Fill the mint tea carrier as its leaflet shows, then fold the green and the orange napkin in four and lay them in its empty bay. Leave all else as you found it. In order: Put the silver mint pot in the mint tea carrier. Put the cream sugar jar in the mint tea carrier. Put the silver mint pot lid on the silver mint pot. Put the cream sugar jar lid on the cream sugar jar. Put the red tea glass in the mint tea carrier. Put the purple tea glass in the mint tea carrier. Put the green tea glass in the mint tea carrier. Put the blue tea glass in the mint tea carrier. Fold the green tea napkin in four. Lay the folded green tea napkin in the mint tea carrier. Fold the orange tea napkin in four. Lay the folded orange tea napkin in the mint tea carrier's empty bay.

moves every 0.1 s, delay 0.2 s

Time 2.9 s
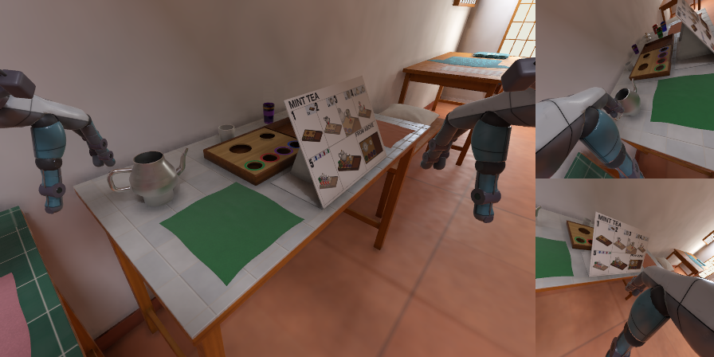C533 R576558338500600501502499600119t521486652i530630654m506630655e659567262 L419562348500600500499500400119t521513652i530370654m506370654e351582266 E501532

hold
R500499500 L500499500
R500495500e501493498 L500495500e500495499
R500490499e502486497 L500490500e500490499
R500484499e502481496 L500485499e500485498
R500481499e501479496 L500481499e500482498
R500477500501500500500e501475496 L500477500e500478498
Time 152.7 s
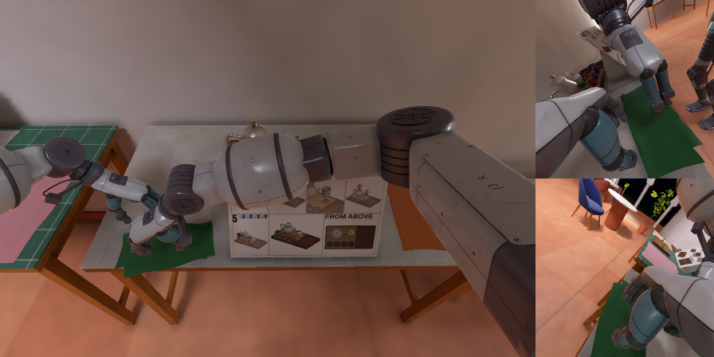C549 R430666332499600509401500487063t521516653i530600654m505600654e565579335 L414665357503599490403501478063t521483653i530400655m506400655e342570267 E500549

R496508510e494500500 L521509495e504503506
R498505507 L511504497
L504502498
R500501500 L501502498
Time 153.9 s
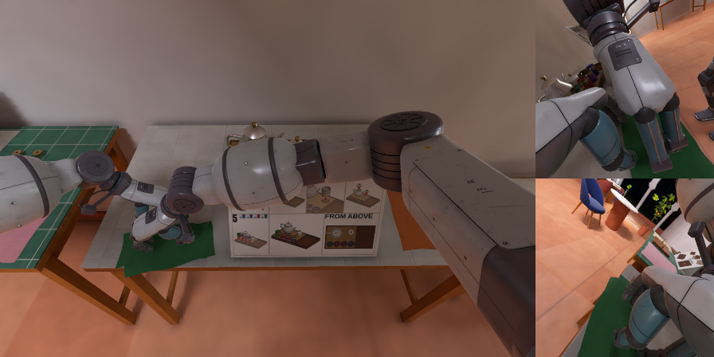C549 R428673336498599511401500487063t521516653i530600654m505600654e562582335 L426673354504599490403501477063t521483653i530400655m506400655e345574270 E500549

R500507501502501501500 L500509500
R500505500 L500506500
R500503500501500500500 L500505499
R500504500501500500500
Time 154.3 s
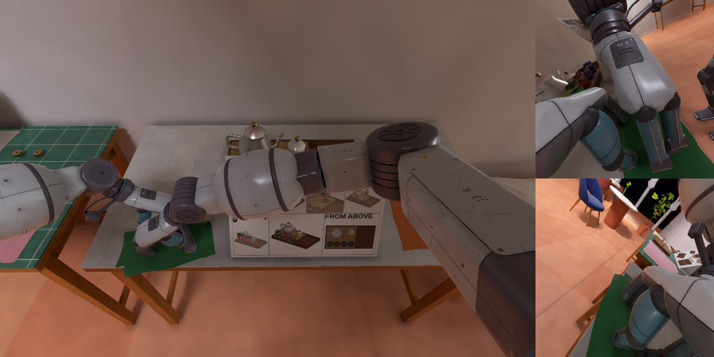C549 R428676336498599513401499488063t521516653i530600654m505600654e562585334 L426676354504599491403502477063t521484653i530400655m506401654e345575270 E500549

R500504500502501500500
Rt500503500i500499500m500498500 Lt500497501i500502500m500501501
R500504501501501499500t500506500i500495500m500495500 L499504499t500493501i500505500m500504501
R500503501501501499500 Lt500494500
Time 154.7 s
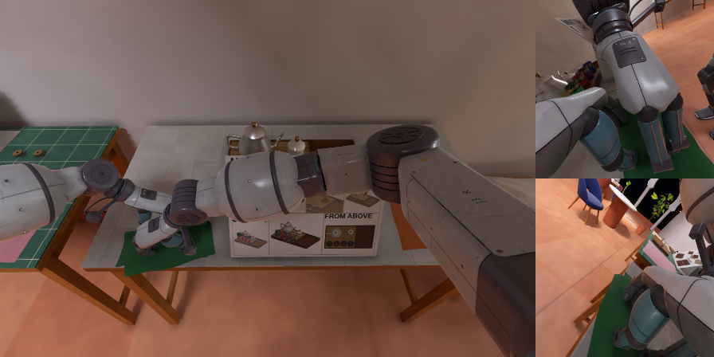C549 R428676336497599514401498489063t521516653i530599654m505600654e563586333 L426676354504600491403501477063t521484653i530401655m506401654e345575271 E500549

R501504501501501500500m500495500 L499504500i500505500m500505500
Rt501504500i500495500m500495500 Lt500495500i500505500m500505500
R501504501502500500500t501504500m500495500 L499503500t500496500i500506500m500505500
R501503501t501504500i500495500m500495500 Lt500496500i500506500m500505500
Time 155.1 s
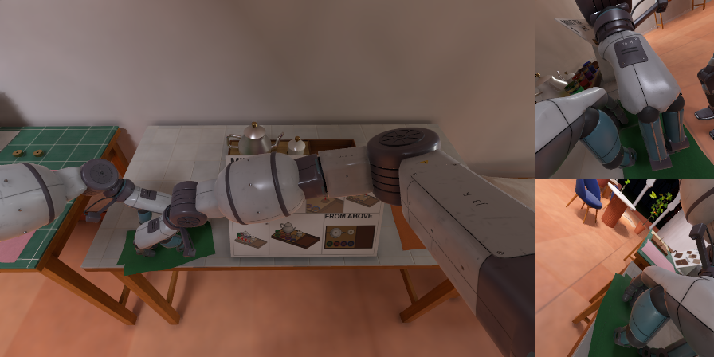C549 R428676336497599515401498490054t520521653i530596654m506593654e563587333 L426676354504600491403502477053t521479653i530407655m506405654e345575271 E500549

R501504501501501499500t501505500m500495500 L500503500500500501500t500495500i500506500m500505500
R501504501501501499500t501505500i500495500m500495500 Lt500495500i500506500m500505500
R501504501502501500500t500505500m500495500 L499504500t500495500i500506500m500504500
R501504501t500505500i500495500m500495500 Lt500495500i500506500m500504501
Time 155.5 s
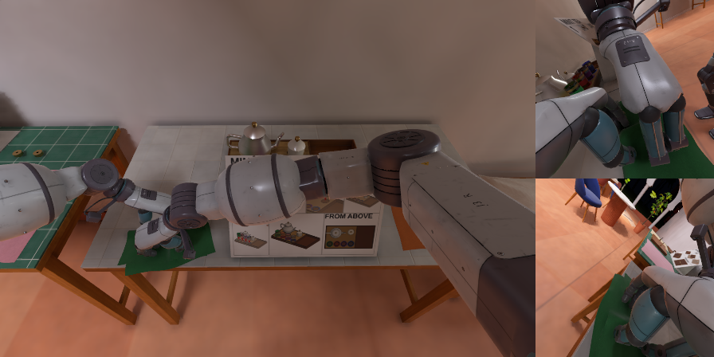C549 R428676336497598517400498491046t521524653i530594654m506587654e564588332 L426676354503600491403501477042t521475654i530415655m506411654e345575271 E500549

R501504501501501499500t500505500m500495500 Lt500495500i500506500m500504501
R500504501501501500500t500506500i500495500m500495500 Lt500494500i500506500m500504501
R501504501501501500500t500505500i500495500m500495500 Lt500494500i500506500m500505500
R501504501502501500500t501506500i500495500m500495500 Lt500494500i500506500m500505500
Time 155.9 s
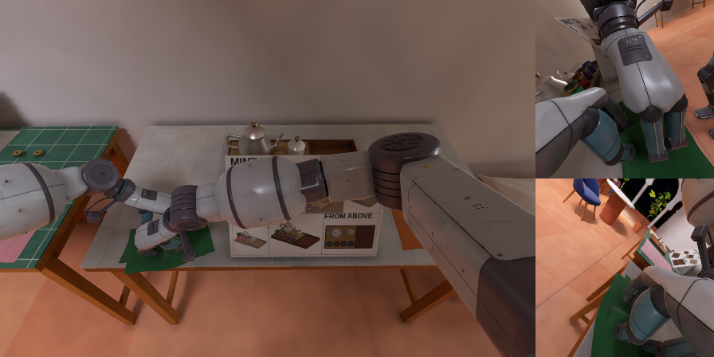C549 R428676336496598519400498492038t521528654i530591655m506581654e564589332 L426676354503600491403501477032t522470654i530422655m506415654e345575271 E500549

Rt501506500i500494500m500495500 Lt500494499i500506499m500505500
R501504501501501499500t501506500i500494500m500495500 Lt500494499i500507499m500504500
R501504501501501499500t501507500i500494500m500495500 L500504500500501500500t500494500i500506500m500504501
Rt500506500i500493500m500495500 Lm500504500
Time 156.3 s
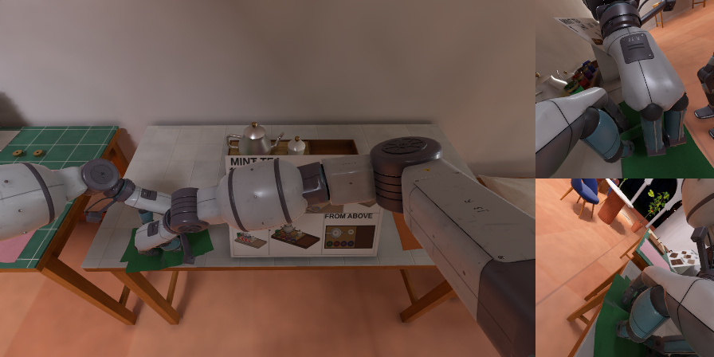C549 R428676335496598521400497493027t521534654i530588655m506574655e565591331 L426676354503600491403501477019t522464653i530429654m506421654e345575271 E500549

R501505501501501500500t500506499i500492499m500495500 Lt499496500i500505500m500504501
R502505501502501500500t500506499i500491499m500495500 Lt499494499i500507499m500504500
R502505500t500505500i500491499m500495500 Lt499493499i500507499m500504500
R502504500501501499500m500494499 Lm500504500
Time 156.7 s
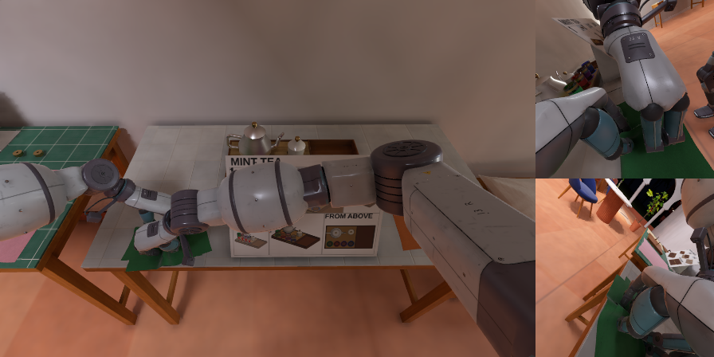C549 R428676335495597522400496494014t522541653i529584655m506568655e566593330 L426676354502600492403500478010t522461654i530434655m506426654e345575271 E500549

R501505500501501499500t500504500i501492499m500494499 L499504500500500501500t500499500m500504500
Rt500505500i501493500m500495500 Lm500504501
R502505501501501500500t500505499i500493499 Lm500504501
R502505500501501500500t500505500i500492499 Lm500504501
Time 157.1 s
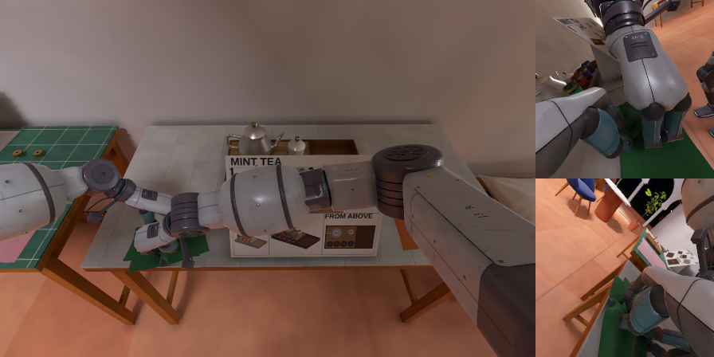C549 R428675335494597524400495495005t522545654i530578655m505563655e566594330 L426676354501600492403500478004t522459654i530438655m506431654e345575271 E500549

R502505500502501499500t500506500i500491499 Lm500504500
R501505501502501499500 Lm500504500
R501505501t500508499i500491499 Lt500497499m500499500
R502505501501501499500t500503499i500490499 L499504499t500491498i500505498m500500499
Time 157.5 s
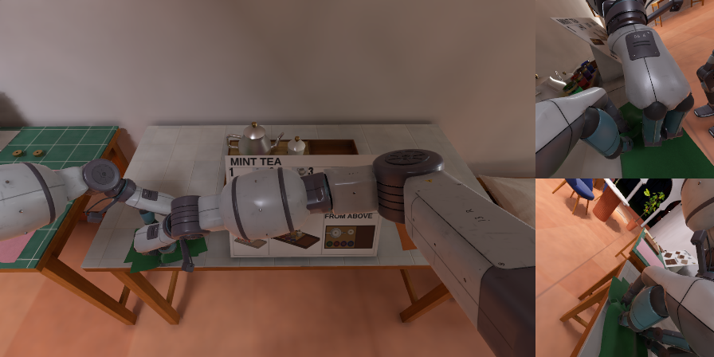C549 R427675335493596526400494497000t522548655i530574656m505563656e567596328 L426676354502600492403500478002t522459654i530438655m506436654e345575271 E500549

R502506501501501499500i500490498 Lt501486497i499508497m500502499
R501506501501501500500i500488497 Lt501483495i499511496m500504498
R502505500501501500500t500511497i500491497m501495497 L500504500
R502505500501501499500t501517495i499489496m501493497 Lt501484495
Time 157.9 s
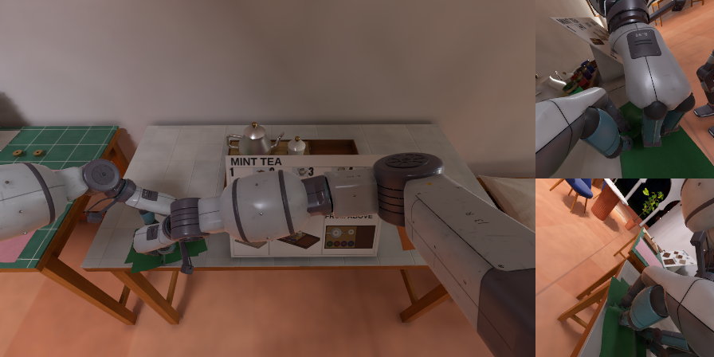C549 R427675335493596527400493498000t521547655i530569656m505564656e568597328 L426676354501600492403500478000t522457654i530439655m506436654e345575271 E500549

R501505500501501499500t502521494i499487495m501492496 L499505500
R501505501501501499500 L499504500
R501505501502501499500t502520493
Ri500486495
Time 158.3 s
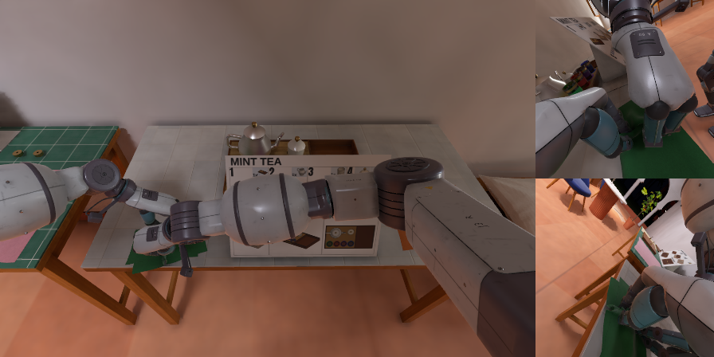C549 R427675335493596528400493499000t521548655i530569656m505565657e568599327 L426676354501600492403499478000t521458654i530439654m506436653e345575271 E500549

R501504501501501500500 L499504500500500500500
R501504500501501500500
R501505500
R500505500501501499500
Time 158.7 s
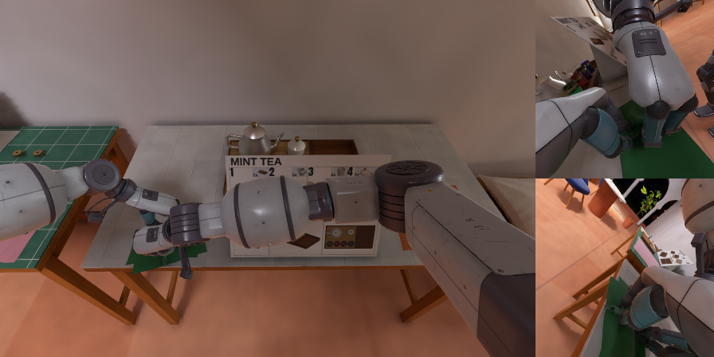C549 R427675335492595530400492500000t522548654i531568656m505565657e569601326 L426676354501600492403499477000t521458654i530439654m506436653e345575271 E500549

R500505500502501499500 L499505500499500501500
hold
R501505500501501500500 L499504500
R501505500501501500500 L499504499
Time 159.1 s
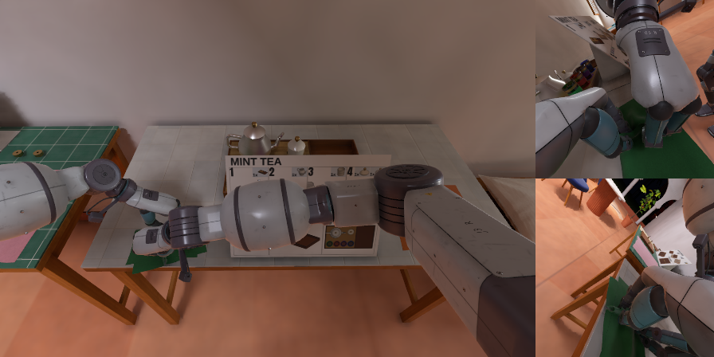C549 R427675335493594532400492501000t522548654i531568656m505565657e568602325 L426676354500600491403498477000t521458654i530439654m506436653e345575271 E500549

hold
hold
R501504501 L499501500
R501501501 L499496500
R500494501 L499489500
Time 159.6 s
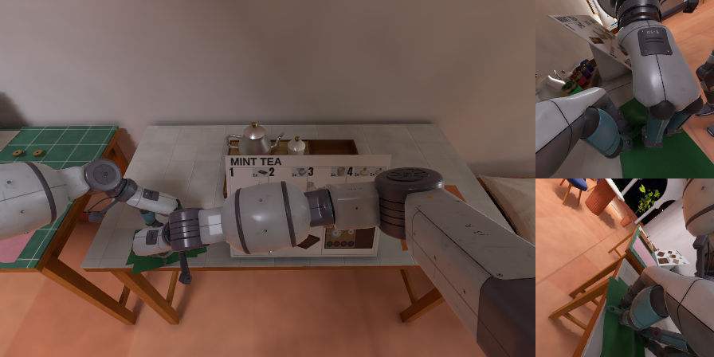C549 R427675335492594533400491501000t522548654i531568656m505565657e569603324 L426676354500600491403498477000t521458654i530439654m506436653e345575271 E500549

R500485500 L500482500m500503499
R500478499t501518495i499489496 L500478500
R500478499t501513496i499491497m501493496 L500479499
R500487499t500512496i499492497 L500487499500500500500
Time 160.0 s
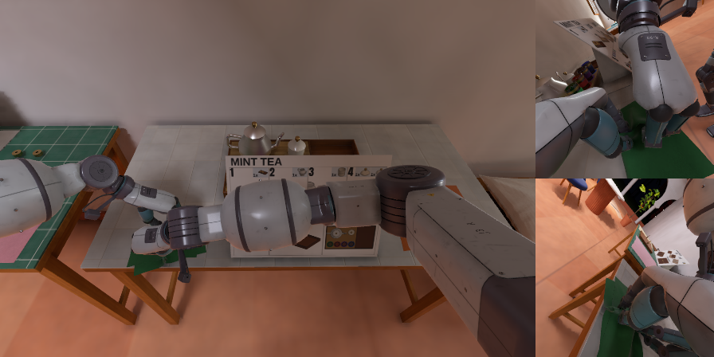C549 R427671335493594533400492501000t522548654i531568656m505565657e570600325 L427671353500600491403498477000t521458654i530440654m506437653e344572269 E500549

R500497500 L500496500
hold
hold
R500500500
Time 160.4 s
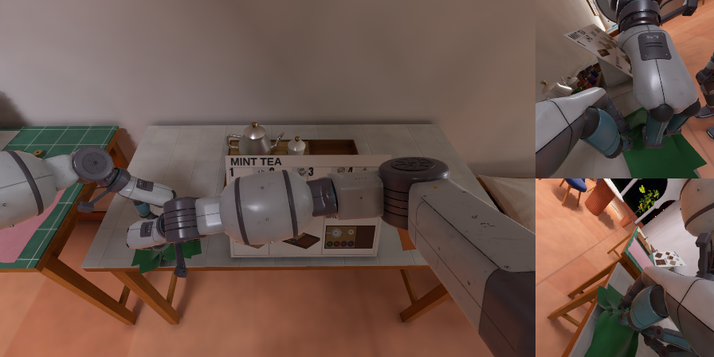C549 R427666335493594533400492501000t521548654i531568656m506564656e570598327 L426666353500600492403498477000t521458654i530440654m506437653e343571268 E500549

hold
R501489501 L501490501
R502475504499501500500e502481509 L502475504500501500500
R505463512498501499500 L505463512500502500500
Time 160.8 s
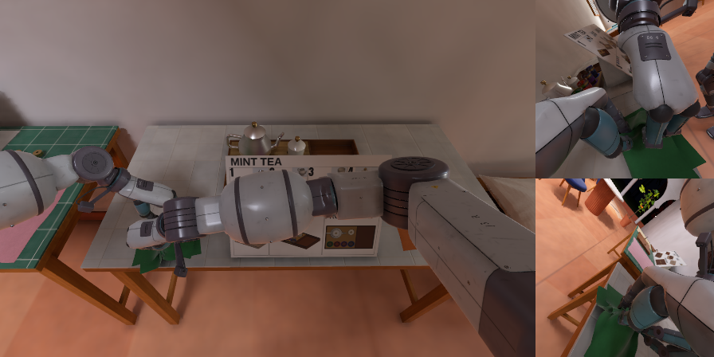C549 R427666335493594533400492501000t521548654i530568656m506564656e570598327 L426665353500600492403498477000t521458654i530440654m506437653e343570268 E500549

R510460520497500499500 L510460521e505489516
R515462530496500499500 L515463530499502499500e511493526
R518465536496500499500 L519466537499502499500e516497531
R519469540496500499500t501513496 L520471539499502500500e520500535
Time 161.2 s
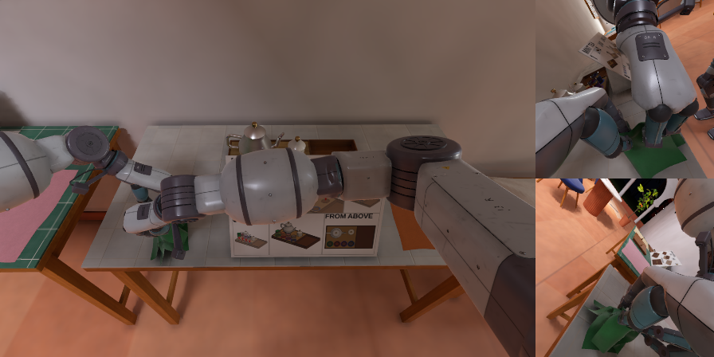C549 R431650341494595531400493502000t521548654i530568656m506564656e574583333 L430650360500600492402499479000t521458654i530440654m506437653e345566274 E500549

R521472541497500499500t501515496i499491497 L521473540499502500500e522499537
R522474539497500500500t501516495i499490496m501492496 L523475540500502500500e524499538
R525474539497501500500t501518495i499489496 L525475539501502500500e526498537
R528473537496501499500t501519494i499487496m501491496 L528474537501502500500e528496536
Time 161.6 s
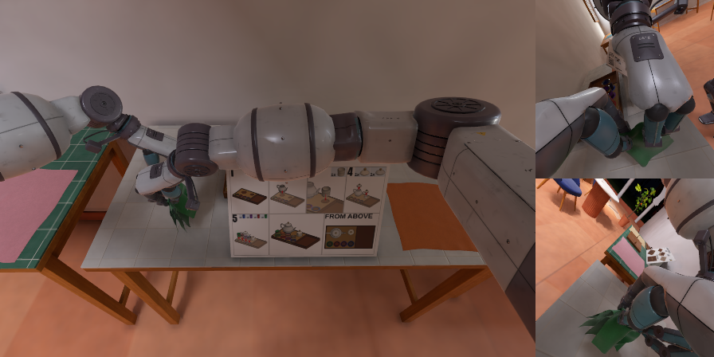C549 R439637357496596527400495502000t521548654i530568656m506565656e581568336 L438637376501600490402499482000t521458654i530440654m506437653e354566289 E500549

R531473535t501520493i499487495 L531474535500502500500e530495535
R534474531497500499500 L534475531500502500500e531494534
R537475528496500499500 L537475528500502500500e531493533
R539474525496501499500 L539473525501503500500e531492531
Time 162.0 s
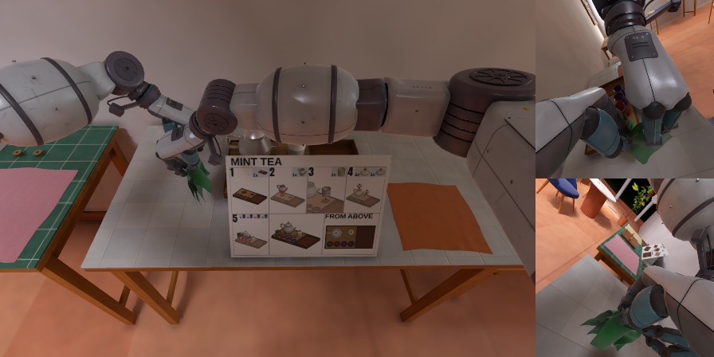C549 R451626373496597523400496503000t521549655i530568656m506565657e589558335 L451626392502600490401500485000t521458654i530440654m506437653e366564304 E500549

R540474522496501499500 L541474522501503500500e532492529
R542473519496500499500 L542474520501502500500e533490527
R543474517496500499500 L543475517500502500500e534489526
R543476515496501499500 L543476515500502499500e534490524
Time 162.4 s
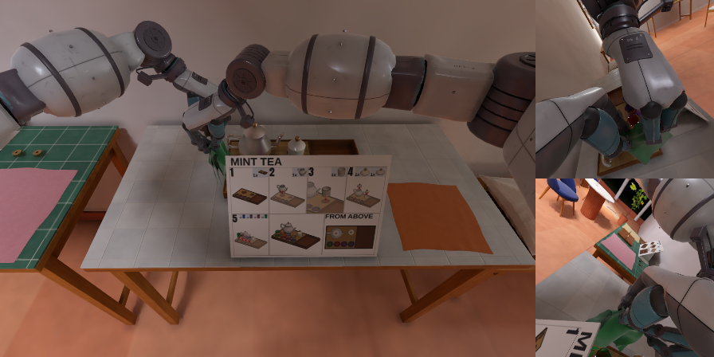C549 R467614383497598518400497504000t521549654i530568656m506566657e600552332 L467615401502600490401501489000t521458654i530440654m506437653e380560317 E500549

R543477515496501498500 L543476515501502499500e535490523
R537478513496500499500 L538478514501502499500e532490520
R529484509497500499500 L530484511500502500500e527492516
R518492505 L517492506e517496509
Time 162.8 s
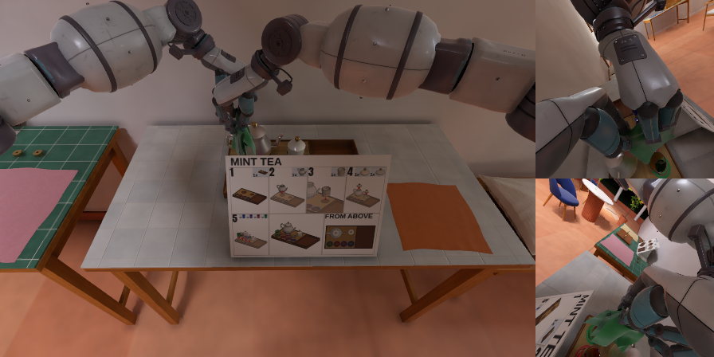C549 R485604390499599513400498504000t521549654i530568656m506565657e610549328 L486605408502599490400501492000t521458654i530439654m506437653e394556327 E500549

R506495502 L506495503e506497503
R500498500499500499500
hold
hold
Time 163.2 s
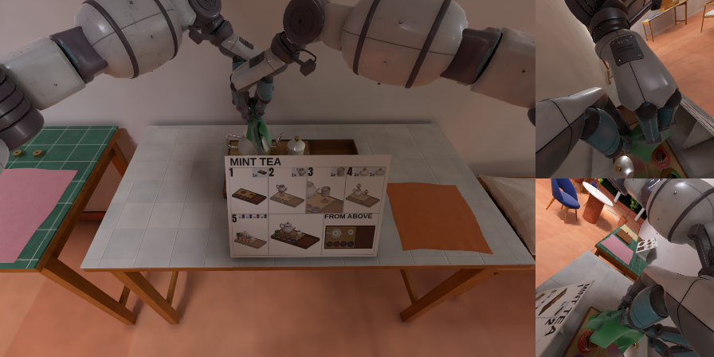C549 R492600392499599511400498504000t521549654i530568656m506565657e612548327 L492601410502599490400501494000t522458654i530439654m506437653e399554329 E500549

hold
hold
hold
R498501499
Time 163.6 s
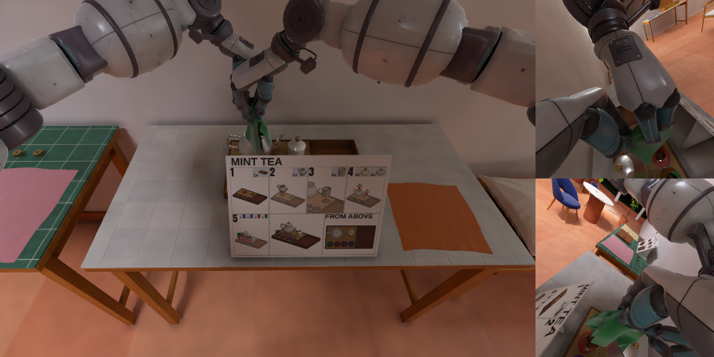C549 R492600392500599510400499504000t521549654i530568656m506566657e612548327 L492601410502599490400501493000t521458654i530439654m506437653e399554329 E500549

L498500501
hold
hold
hold
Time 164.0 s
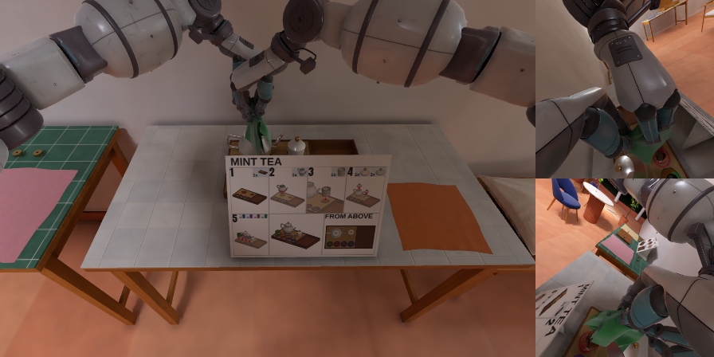C549 R492600392500599510400499504000t521549654i530568656m506566657e612548327 L492601410502599490400501493000t522458654i530439654m506437653e399554329 E500549

hold
hold
B500498500
B501494500
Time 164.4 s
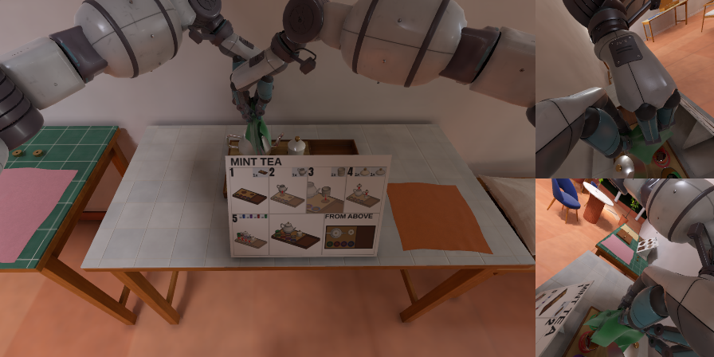C549 R492600392500599510400499504000t521549654i530568656m506566657e612548327 L492601410502599490400501493000t522458654i530439654m506437653e399554329 E500549

B501489500
B501484500
B502479500
B503475500
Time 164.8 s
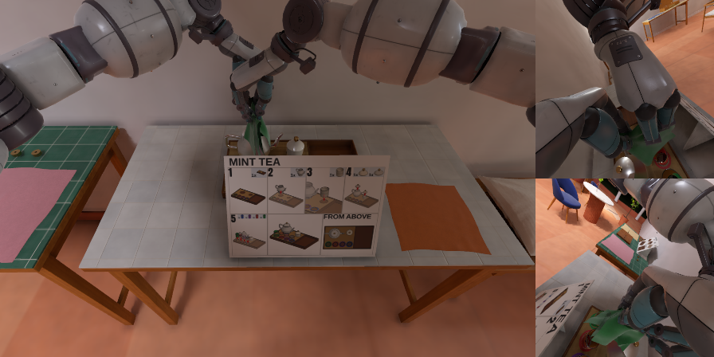C549 R492600392500599510400499504000t521549654i530568656m506566657e614548327 L493601410502599490400502493000t522458654i530439654m506437653e401554329 E500549

B503472499
B503469499
B503466500
B503464500
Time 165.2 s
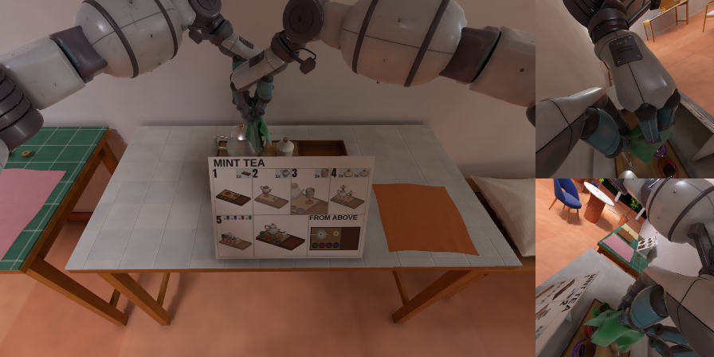C549 R492600392500599510400499504000t521549654i530568656m506566657e614548327 L492601410502599490400501493000t522458654i530439654m506437653e401555329 E500549

B503463500
B504462499
B504462500
B504462500
